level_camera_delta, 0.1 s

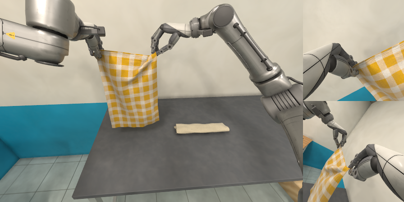R 22 96 533, -54 82 17, -79 -57 25, 0, tips 18 46 133, 25 61 135, 6 62 135, -11 56 131. L -210 97 509, -5 85 52, 8 53 -85, 0, tips 17 -44 135, 28 -54 136, 5 -55 136, -11 -51 131. Base. Head -5 32. Camera 1410, 0 53 85, 100 0 0

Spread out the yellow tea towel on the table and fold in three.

R501501515500500500500t502524489i497484494m500493497r500500500 L501501514500500500500t504469485i493516493m500509494r500499500 B488502500 E500500
